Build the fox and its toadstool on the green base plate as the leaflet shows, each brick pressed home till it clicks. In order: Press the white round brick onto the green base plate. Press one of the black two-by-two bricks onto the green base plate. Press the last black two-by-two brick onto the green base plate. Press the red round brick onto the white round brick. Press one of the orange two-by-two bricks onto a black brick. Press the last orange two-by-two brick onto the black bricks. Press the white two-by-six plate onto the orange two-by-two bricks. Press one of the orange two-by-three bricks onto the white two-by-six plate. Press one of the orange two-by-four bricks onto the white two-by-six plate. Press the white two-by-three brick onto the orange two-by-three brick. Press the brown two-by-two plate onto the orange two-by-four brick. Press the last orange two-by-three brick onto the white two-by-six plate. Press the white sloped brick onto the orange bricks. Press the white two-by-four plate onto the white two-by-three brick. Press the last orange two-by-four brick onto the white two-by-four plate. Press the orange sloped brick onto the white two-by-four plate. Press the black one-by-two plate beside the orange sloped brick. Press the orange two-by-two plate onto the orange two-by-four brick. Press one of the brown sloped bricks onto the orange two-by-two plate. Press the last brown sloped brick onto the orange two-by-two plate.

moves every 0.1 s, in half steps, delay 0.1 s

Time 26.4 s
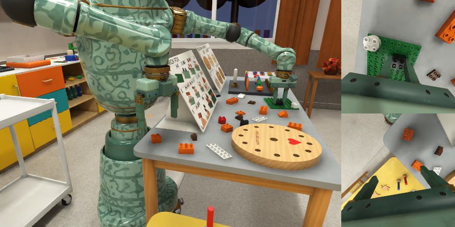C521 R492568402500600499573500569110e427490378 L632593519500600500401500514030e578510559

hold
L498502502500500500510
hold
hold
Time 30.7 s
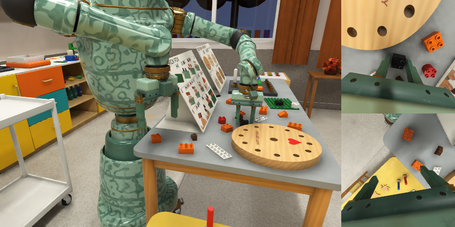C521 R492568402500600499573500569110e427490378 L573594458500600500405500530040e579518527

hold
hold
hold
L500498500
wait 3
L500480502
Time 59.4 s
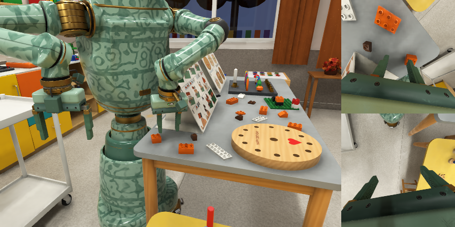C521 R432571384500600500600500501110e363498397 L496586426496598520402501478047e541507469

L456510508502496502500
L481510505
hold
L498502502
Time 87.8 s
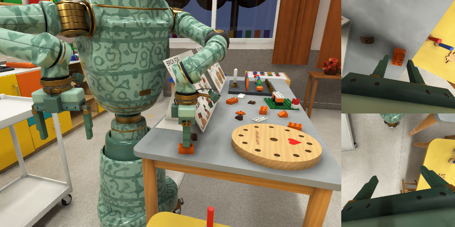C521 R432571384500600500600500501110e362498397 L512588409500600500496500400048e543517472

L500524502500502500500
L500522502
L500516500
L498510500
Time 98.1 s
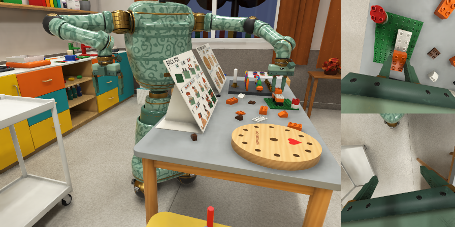C521 R430571495500600500597500475110e367498525 L634581532500600500401500516030e613502597

hold
L500510502
L502502502
L500500502
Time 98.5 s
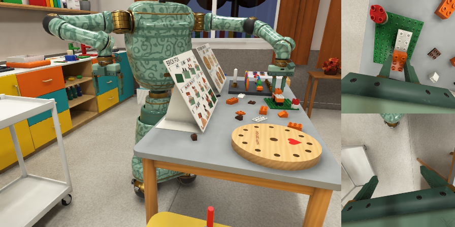C521 R430571495500600500597500475110e367498525 L634581532500600500401500516030e613502597

L500500502
hold
hold
L500500502500500500510
hold
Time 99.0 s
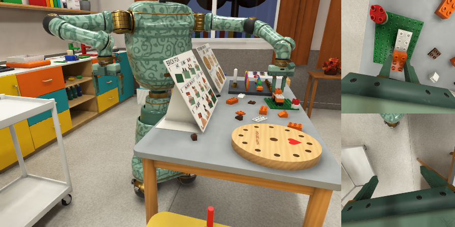C521 R430571494500600500597500475110e367498525 L634581532500600500401500516031e613502597

hold
hold
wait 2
L500482500
L496464501500502500500
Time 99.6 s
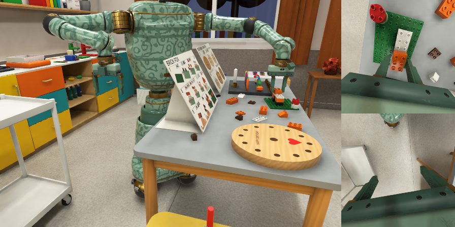C521 R430571494500600500597500475110e367498525 L634581532500600500401500516040e613502597

L473450503500510500500
L446452505500518500507
L422476504502526500500
L410506506502532500500
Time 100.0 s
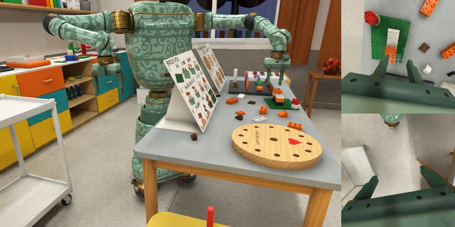C521 R430571495500600500597500475110e367498525 L627572532500600499403501525047e615497600

L401522507502534500500
L401524509500534502500
L401522509500534502500
L401522507500534502500
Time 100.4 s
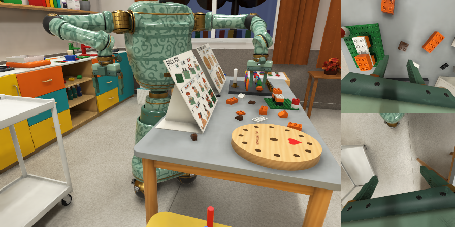C521 R430571494500600500597500475110e367498525 L606576534500600500412500548047e615497601

L402524505500532500500
L405526507500532500500
L422532506500528502500e488510467
L444536504500522502500
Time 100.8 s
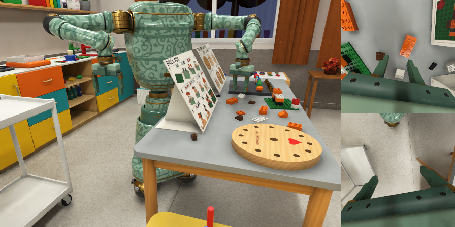C521 R430571494500600500597500475110e367498525 L585582535501600500427501568047e613499596

L471528503
L489518502
hold
hold
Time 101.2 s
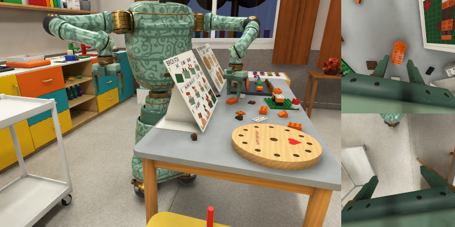C521 R430571494500600500597500475110e367498525 L580587535500600500432500573047e612501592

hold
L500504498500502500500
L501514496
L500528498
L500536500
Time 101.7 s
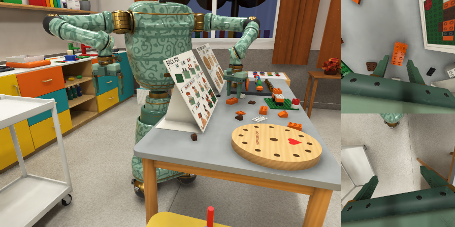C521 R430571494500600500597500475110e367498525 L580588534500600500432500574047e611502592

L500526500500500500500
L500514500
hold
hold
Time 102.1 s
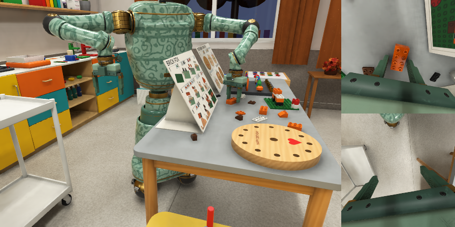C521 R430571494500600500597500475110e367498525 L580594534500600500432500573047e610506590

hold
L500498502500500500460
L500498502500500500460
L500500500500500500461
L500500500
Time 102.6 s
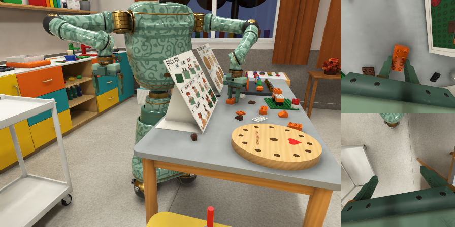C521 R430571494500600500597500475110e367498525 L580594534500600500432500574030e610506590

hold
hold
L500482500
L504462499500498500500
L528446493500490500500
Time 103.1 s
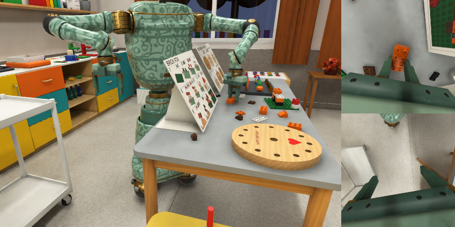C521 R430571494500600500597500475110e367498525 L580592534500600500432500573030e610505591

L553442487500478500500
L575450481500470500500
L585462477500468500500
L590470475500468500500
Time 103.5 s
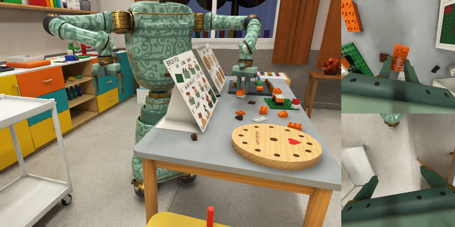C521 R430571494500600500597500475110e367498525 L593581531500600500421500561030e613499594

L592470476500468498500
L592470474500468498500
L592468474500468498500
L590470473500468498500
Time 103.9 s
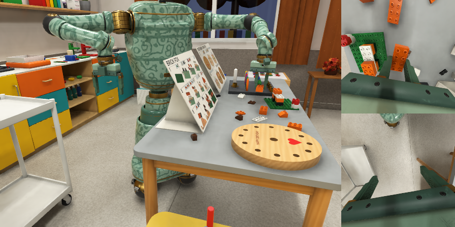C521 R430571494500600500597500475110e367498525 L610575526500600500410500543030e613497594

L588474475500468498500
L577490479498472498500
L558508484498480498500
L532516491500490498500
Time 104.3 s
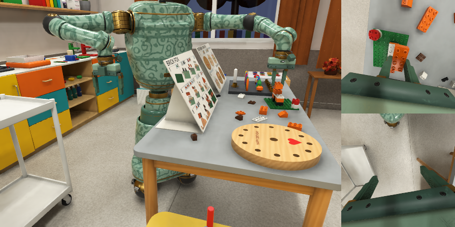C521 R430571494500600500597500475110e367498525 L630571521499600500402499519030e610497588

L511514496500496498500
L500508500
hold
L500500502
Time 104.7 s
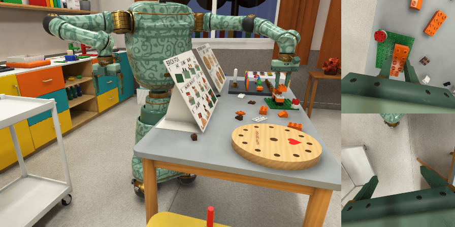C521 R430571494500600500597500475110e367498525 L632573520500600500401500516030e608500585

hold
L500500500
L498506500
L498514500
L498518500
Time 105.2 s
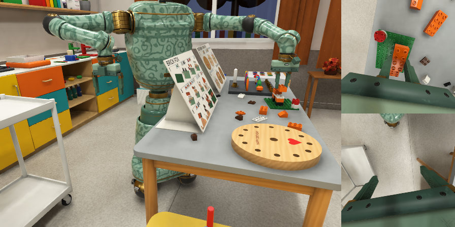C521 R430571494500600500597500475110e367498525 L632574520500600500401500516030e608500585

L500516500
L500514502
L500514502
L502512502
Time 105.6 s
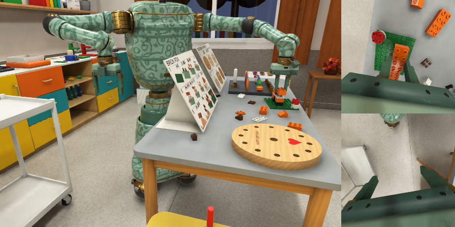C521 R430571494500600500597500475110e367498525 L632578520500600500401500516030e607502584

L502510502
L500508502
L498508500
L498516500
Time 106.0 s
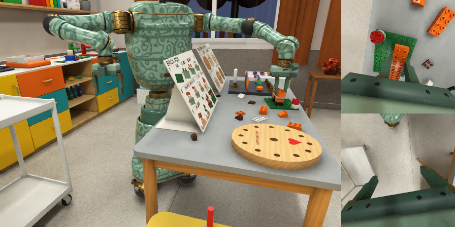C521 R430571494500600500597500475110e367498525 L633580520500600500401500516030e607504584

L498524502
L500524502
L500518502500500502500
L500512502
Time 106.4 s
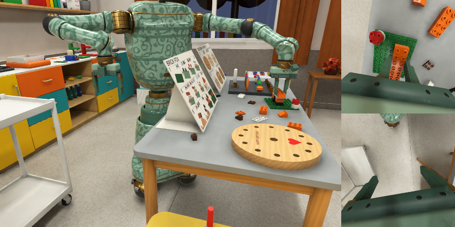C521 R430571495500600500597500475110e367498525 L633581520501600500401501516030e607505584

L500504502
L500502502
hold
hold
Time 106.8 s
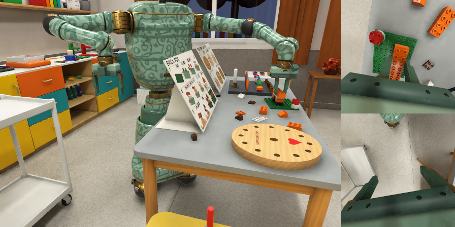C521 R430571494500600500597500475110e367498525 L633581520500600500401500516030e607505584

L498502500500500500510
hold
L500500500
hold
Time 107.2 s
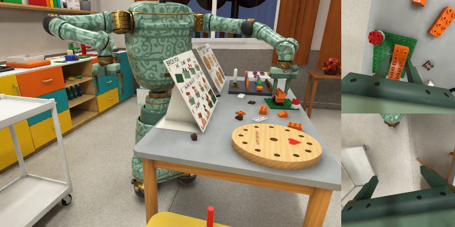C521 R430571494500600500597500475110e367498525 L632582520500600500401500516040e607505584

L500498502
hold
hold
L500480500
L493460505
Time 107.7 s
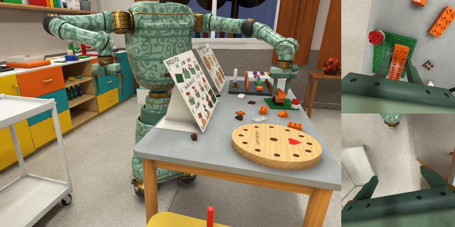C521 R430571494500600500597500475110e367498525 L632582520500600500401500516040e607505584

L466450522502498500500
L436454539504494499523
L418468552506492499500
L407482556508492499500
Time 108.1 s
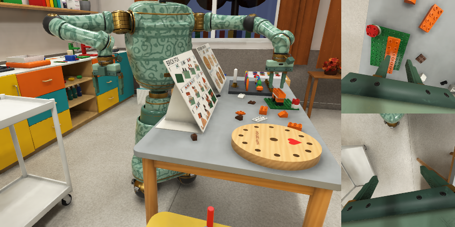C521 R430571494500600500597500475110e367498525 L625573524501600501401501514049e611498592

L404490560508492501500
L402492560508492501500
L402492560510492502500
L402490560510492502500
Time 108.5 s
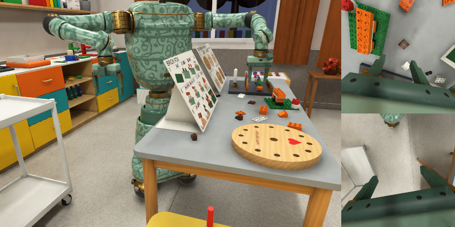C521 R430571494500600500597500475110e367498525 L605570536501600506400501508063e615494601

L404490558508492501500
L404490558508492501500e500492502
L402490560508492501500
L400490559508492501500
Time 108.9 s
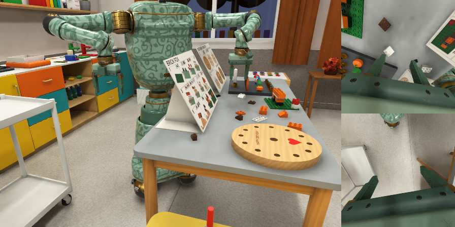C521 R430571494500600500597500475110e367498525 L585568548501599511400500502063e616493604

L402492560510492502500
L404492558510492502500
L404500558508492501500
L409514555508492501500
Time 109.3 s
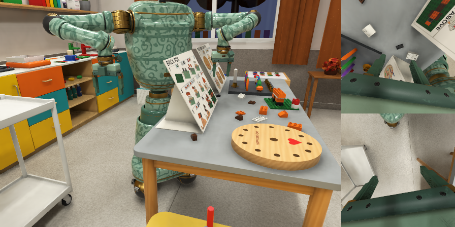C521 R430571494500600500597500475110e367498525 L564566560500599517400500496063e614493600

L432550539
L462582522504498503500
L484588511
L495576505
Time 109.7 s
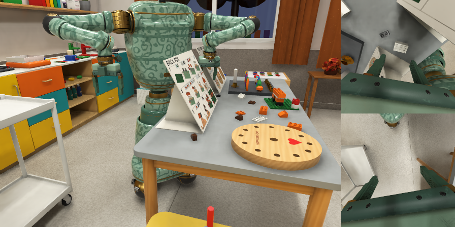C521 R430571494500600500597500475110e367498525 L550576569499598521400500493063e611503592

L498550502
L498524500
L500508500
hold
